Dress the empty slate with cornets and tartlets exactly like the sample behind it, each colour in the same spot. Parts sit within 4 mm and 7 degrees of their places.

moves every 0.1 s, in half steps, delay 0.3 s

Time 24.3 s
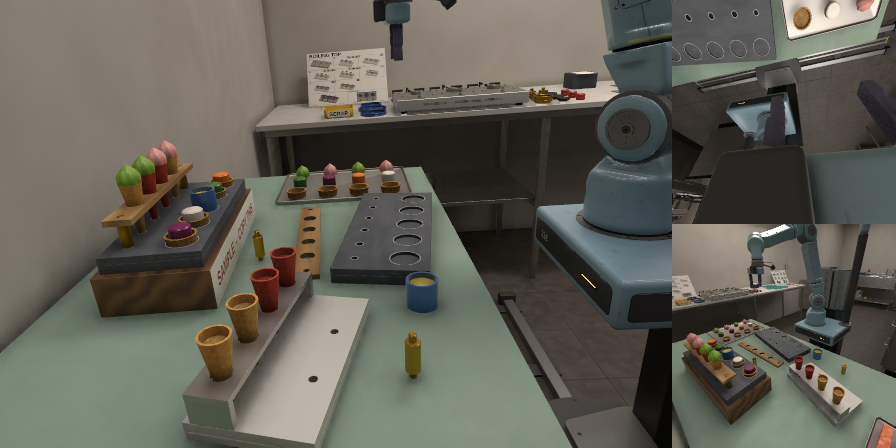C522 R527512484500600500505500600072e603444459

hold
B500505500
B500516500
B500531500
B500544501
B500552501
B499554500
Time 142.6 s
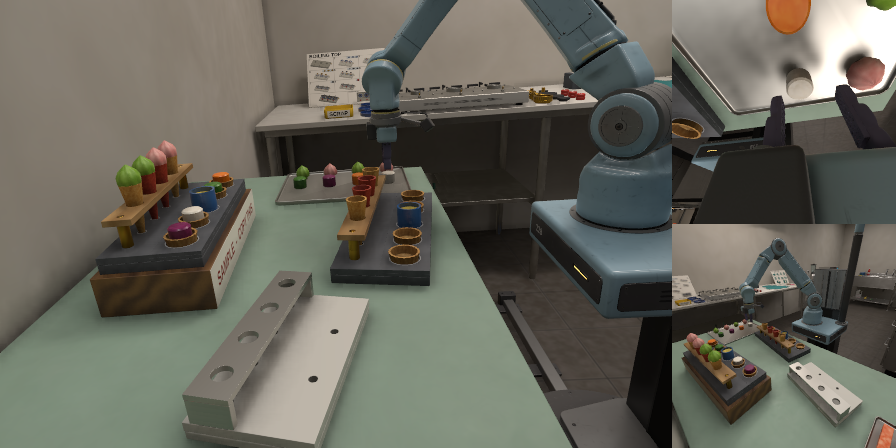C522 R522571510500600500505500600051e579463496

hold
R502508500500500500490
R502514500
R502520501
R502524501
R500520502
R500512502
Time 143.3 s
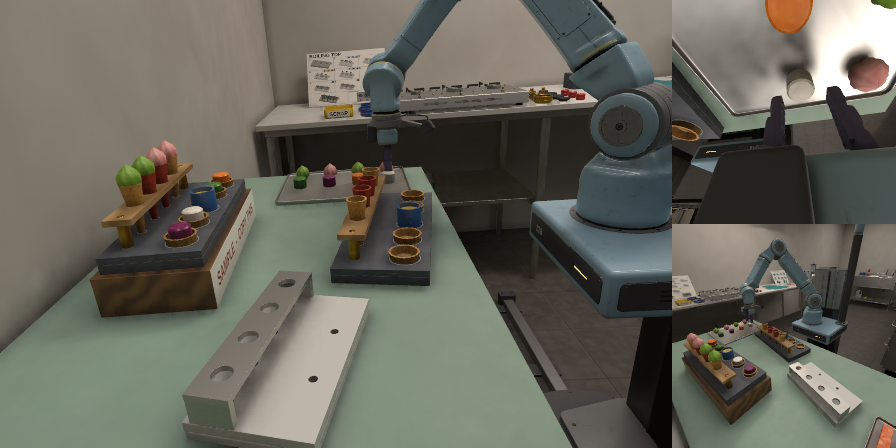C522 R523573510500600500505500600041e578464497

hold
R500502500
hold
hold
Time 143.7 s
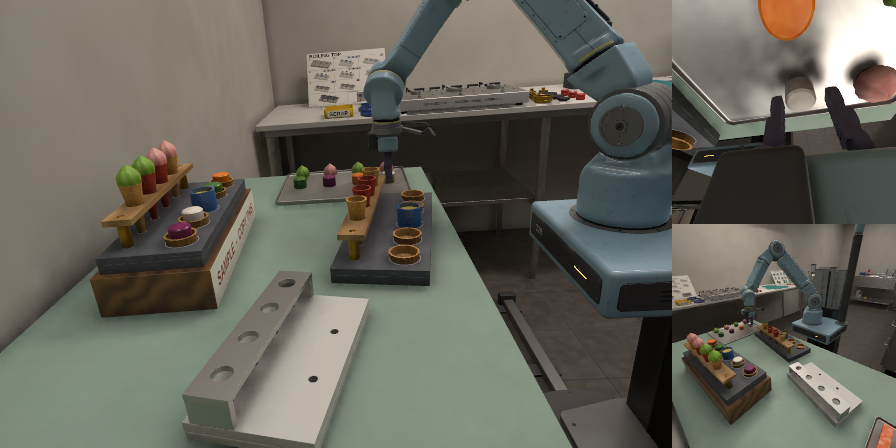C522 R523577510500600500505500600041e576466498

R500500500500500500486
hold
hold
hold
hold
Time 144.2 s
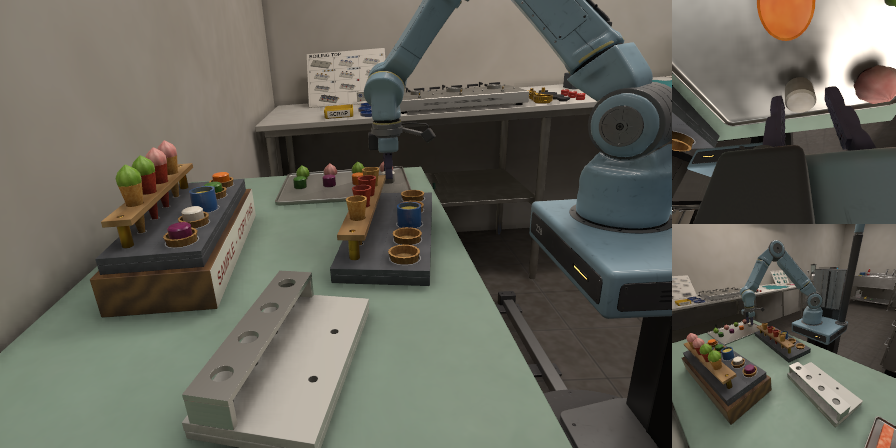C522 R523577510500600500505500600040e576466498

hold
R500486498
R500470490
R499454463
R499448436500502500500
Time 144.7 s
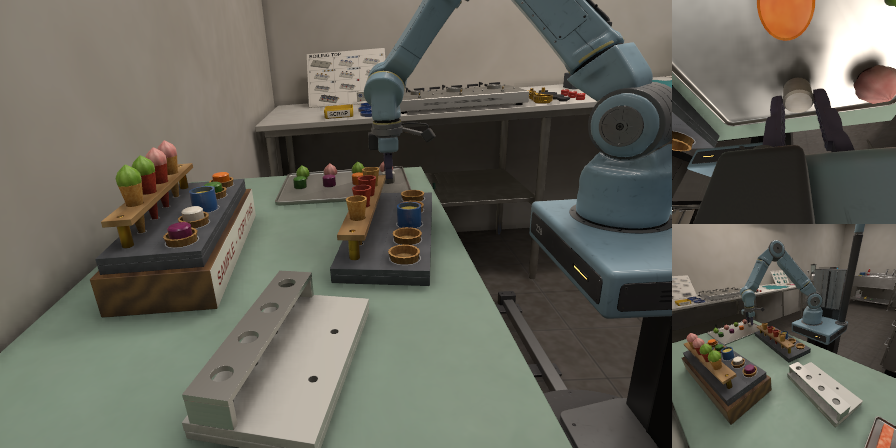C522 R523577510500600500505500600030e576466498

R498448416500504500500
R497454404500504500500
R496462400500504498500
R496466398500506498500
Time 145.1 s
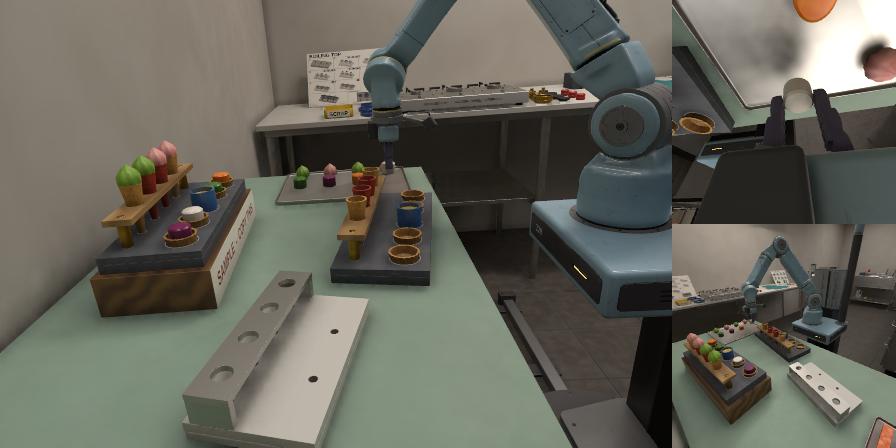C522 R523567500500600500506500600030e580458488

R495470396500506500500
R498476398500506500500
R497478394500506500500e500488459
R496482392498506500500
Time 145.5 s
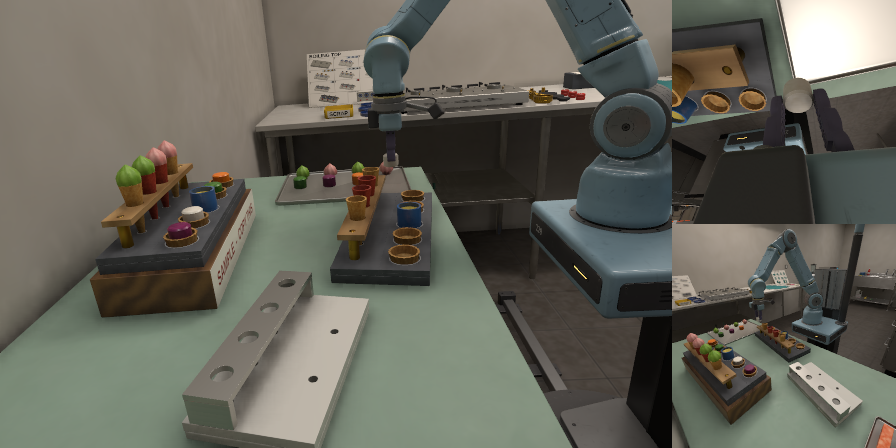C522 R521558478500600500510500600030e582452475

R497488396498506500500
R497494394500506500500
R496502390500506500500
R495510394500506498500
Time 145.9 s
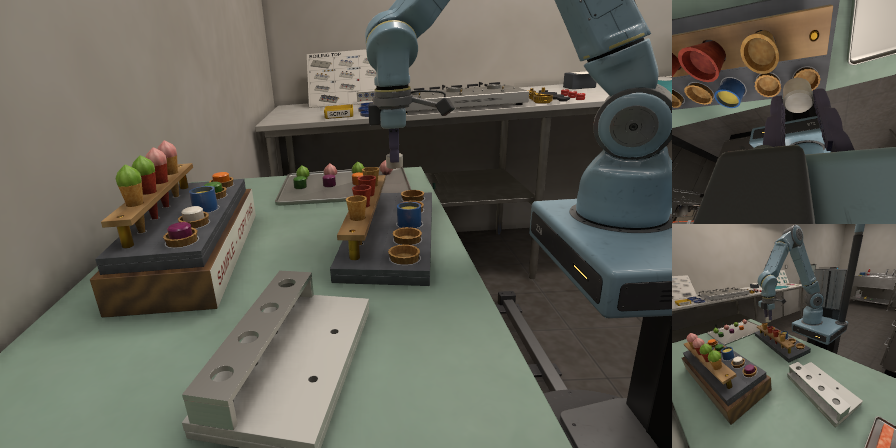C522 R521554458500600500514500599030e582450468

R496522398
R497536402500504500500
R497546420
R499550445498502500500
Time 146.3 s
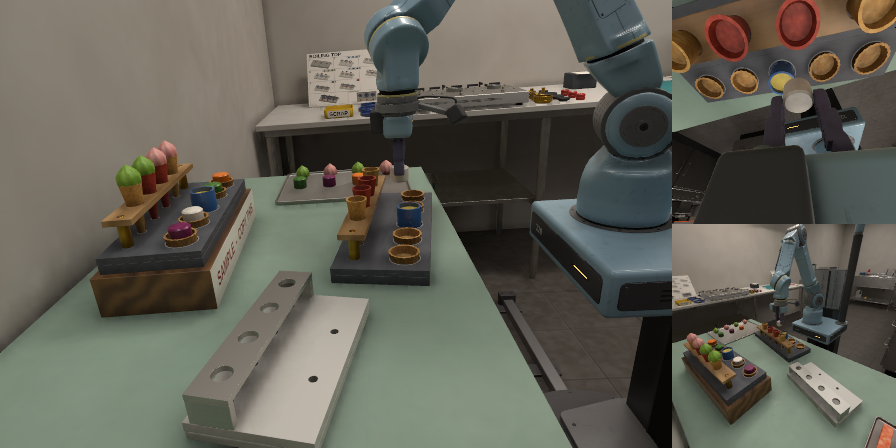C522 R519555434500600500519500598030e577451458

R501540471
R501528485
hold
hold
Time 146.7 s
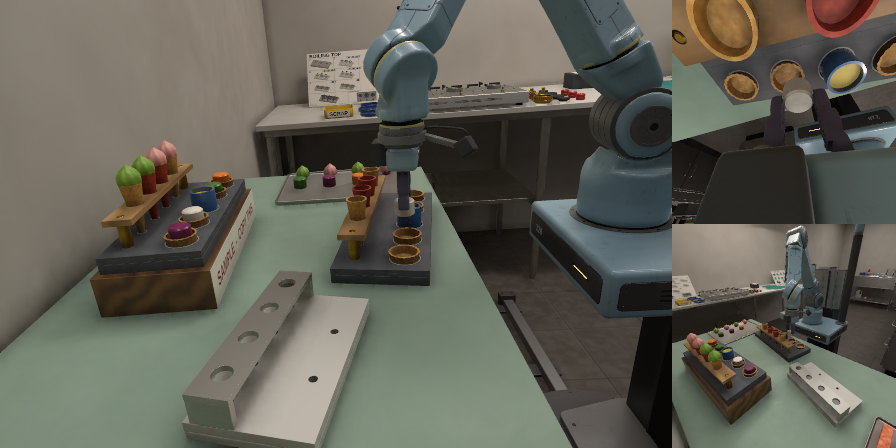C522 R519564417500600500521500598030e567456450

R500500500
hold
hold
hold
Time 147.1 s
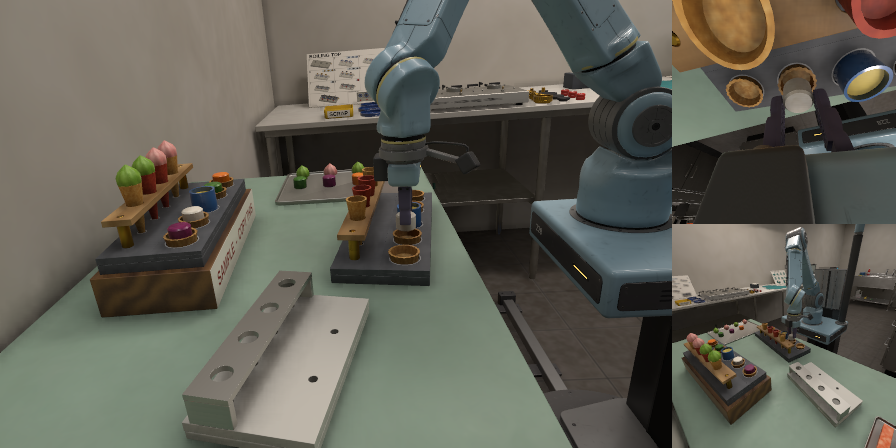C522 R519568415500600500521500598030e565458448

hold
R500504500
R502510500
R502516500
R500518500
R500518502e488510503
R500516502e488510503
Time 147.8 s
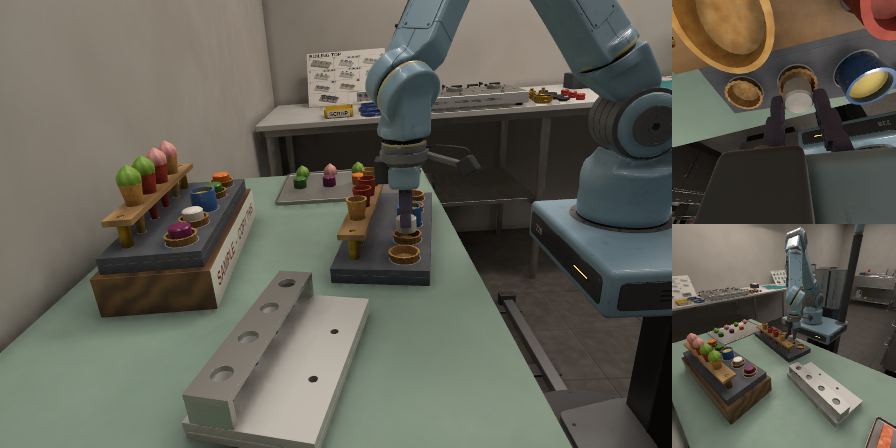C522 R519569415500600500521500598030e564458448

Re494504499
hold
hold
R500502500
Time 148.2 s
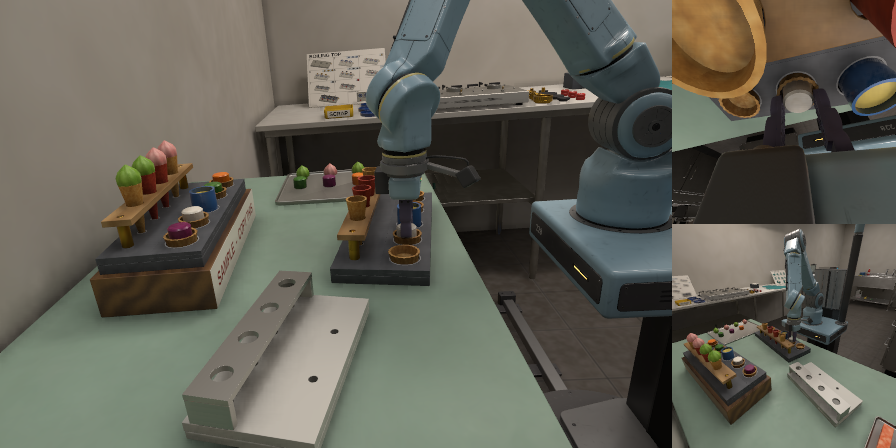C522 R519573415500600500521500598030e562460448

R500502500500500500511
hold
hold
hold
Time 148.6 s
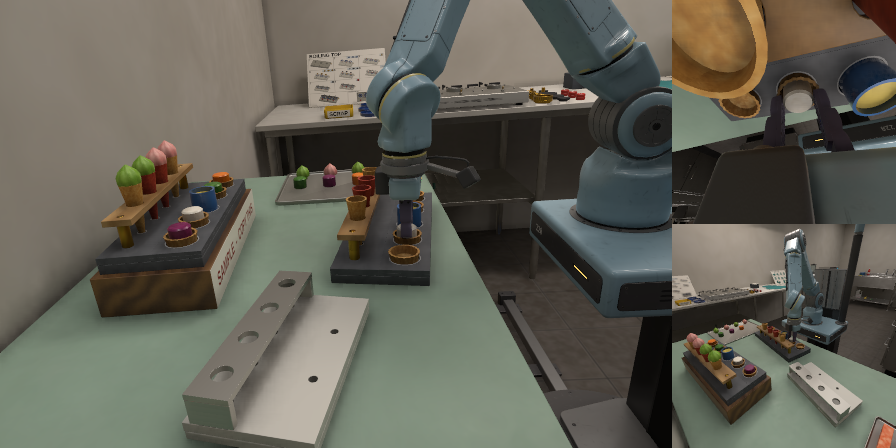C522 R519573415500600500521500598032e561460448

R500498500
R500486498
R500470498
R498446507
R495426522
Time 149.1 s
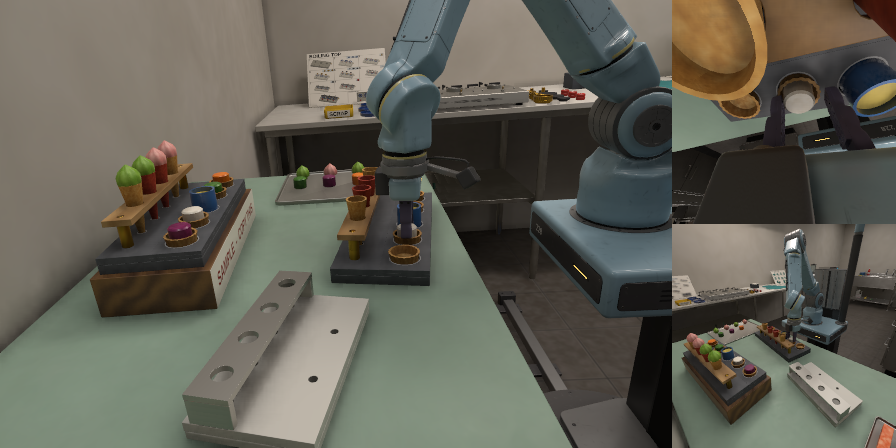C522 R519573415500600500521500598041e561460448

R493428547500498500500
R488442571500496500500
R484458588500496500500
R485474598500494500500
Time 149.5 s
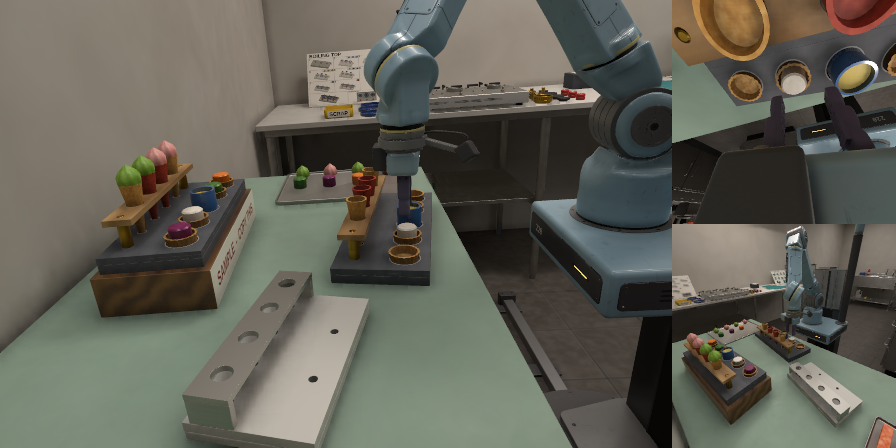C522 R518561417500600500521500598041e569455450

R485488600500494500500
R484498605500496500500e506504548
R483506601500494500500e500510549
R483512601500494500500e495512547
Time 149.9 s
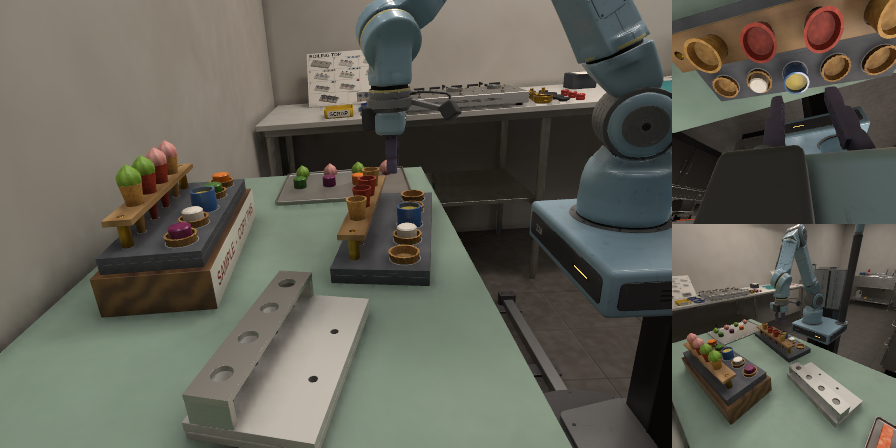C522 R516552435500600500517500598041e577451458

R482514603502494500500e493514547
R483518601502494500500
R485522600500496500500
R486526602500496500500
